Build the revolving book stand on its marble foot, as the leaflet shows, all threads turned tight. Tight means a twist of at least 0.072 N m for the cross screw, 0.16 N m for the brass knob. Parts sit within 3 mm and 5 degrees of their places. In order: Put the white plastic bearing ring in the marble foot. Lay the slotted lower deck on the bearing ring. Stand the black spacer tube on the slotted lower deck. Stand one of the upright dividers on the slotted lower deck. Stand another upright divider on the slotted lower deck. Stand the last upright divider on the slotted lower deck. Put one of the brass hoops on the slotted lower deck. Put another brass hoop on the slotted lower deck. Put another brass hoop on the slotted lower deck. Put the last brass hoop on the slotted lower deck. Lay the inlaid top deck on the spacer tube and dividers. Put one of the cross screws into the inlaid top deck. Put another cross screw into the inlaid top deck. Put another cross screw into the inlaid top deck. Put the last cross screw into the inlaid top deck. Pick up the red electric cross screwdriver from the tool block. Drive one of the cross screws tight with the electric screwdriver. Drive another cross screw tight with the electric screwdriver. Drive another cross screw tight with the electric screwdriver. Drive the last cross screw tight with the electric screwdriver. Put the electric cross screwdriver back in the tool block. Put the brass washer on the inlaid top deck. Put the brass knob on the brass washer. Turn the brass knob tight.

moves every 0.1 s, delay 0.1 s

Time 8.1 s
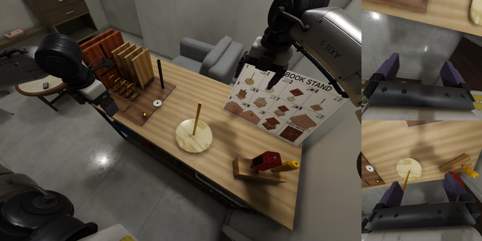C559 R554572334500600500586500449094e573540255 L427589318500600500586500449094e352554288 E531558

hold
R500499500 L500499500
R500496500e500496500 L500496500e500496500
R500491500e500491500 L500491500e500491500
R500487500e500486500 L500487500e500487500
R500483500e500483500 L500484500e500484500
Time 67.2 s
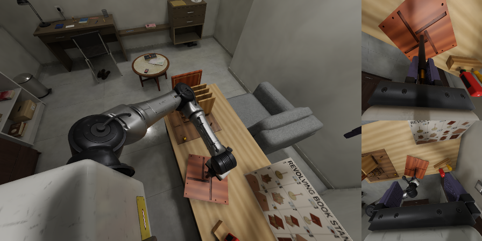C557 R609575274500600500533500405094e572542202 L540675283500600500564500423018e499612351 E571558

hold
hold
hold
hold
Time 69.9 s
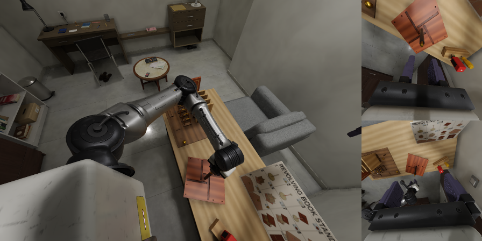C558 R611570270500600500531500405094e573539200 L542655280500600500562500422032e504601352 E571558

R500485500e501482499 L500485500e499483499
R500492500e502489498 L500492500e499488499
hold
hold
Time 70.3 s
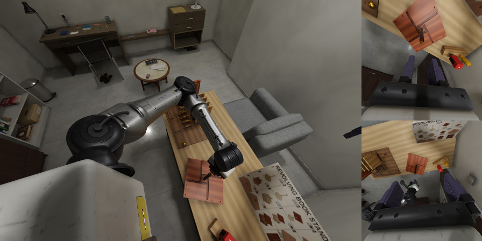C558 R614568272500600500534500406094e579535200 L546653280500600500564500423032e505597351 E571558

L500500500
hold
hold
B504500500
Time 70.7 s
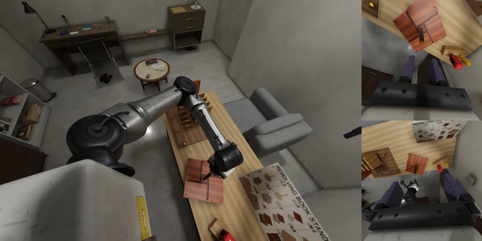C558 R611571272500600500532500405094e574539200 L542656281500600500563500422032e503601352 E571558

B514500500
B527500500
B540500500
B550499500
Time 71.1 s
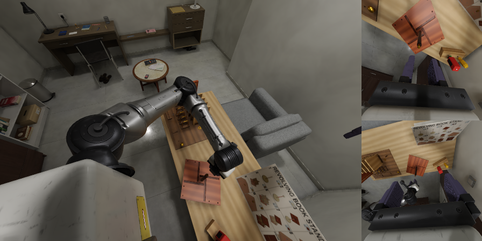C558 R614573274500600500532500405094e577541202 L545658283500600500563500423032e506603354 E571558

B557499500
B562500500
B563500500
B561499500
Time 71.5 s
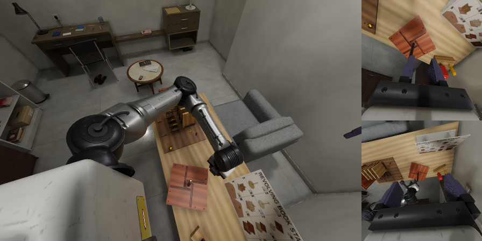C558 R619572277500600500532500405094e581540205 L550657286500600500563500422032e511602357 E571558

B556499500
B548500500
B539500500
B528499500
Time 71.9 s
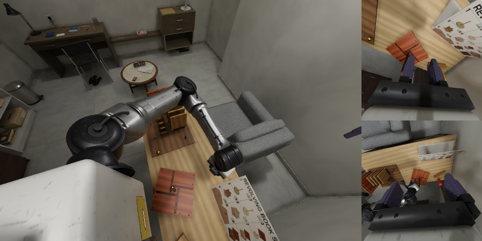C558 R614574277500600500534500406094e579541204 L545659284500600500565500424032e504603355 E571558

B515499500
hold
hold
hold
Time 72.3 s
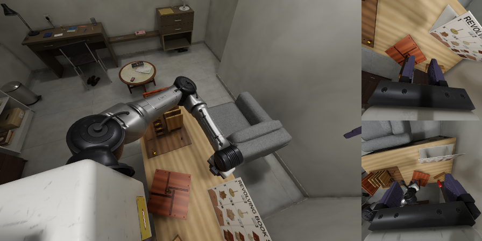C558 R610573272500600500533500405094e574540200 L541658281500600500564500423032e502602352 E571558

hold
hold
hold
L498487505500501500497
L494475512500502500500
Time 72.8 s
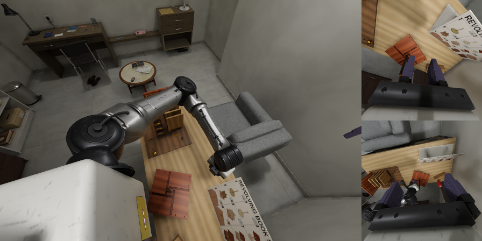C558 R609571271500600500533500406094e573538199 L540655280500600500564500423032e500599352 E571558

L487470526500504500500
L480471539500505500500
L475479549500505500500
L473488553500505501500
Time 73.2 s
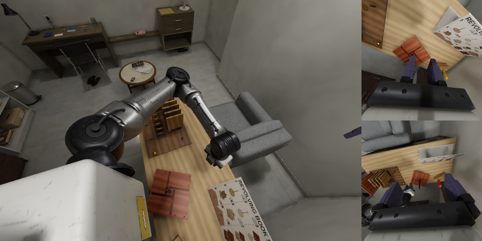C558 R609571271500600500533500406094e573538199 L533643293501600500559499419029e484590363 E571558

L472499555500505501500
L472506555500504500500e437481516
L472512554501504500500e440481511
L473516553501504500500
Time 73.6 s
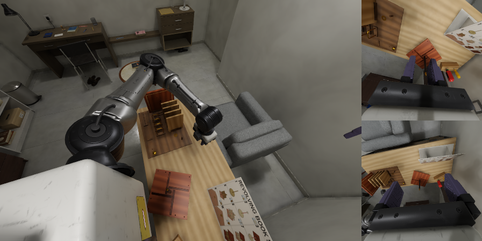C558 R609571271500600500533500406094e573538199 L521643317500600499553499415029e457582370 E571558

L473520551500503500500
L473522550500503500500
L473525550501503500500
L474527550501503500500
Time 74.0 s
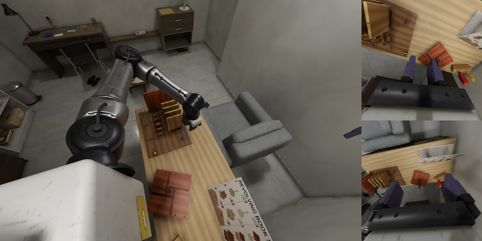C558 R609571271500600500533500406094e573538199 L509652339500600499548499412029e437577370 E571558

L475530548500503500500
L475531547500503500500
L475533545501503500500
L476535544501503500500
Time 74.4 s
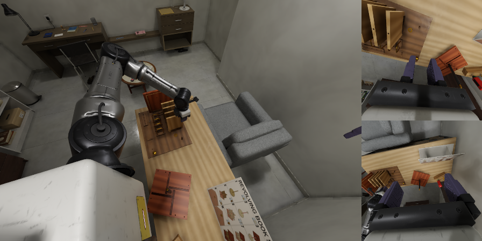C558 R609571271500600500533500406094e573538199 L498665360500600500544500410029e430575369 E571558

L478537542500504500500
L480538539500504500500
L484537531501504500500
L489534522501504500500
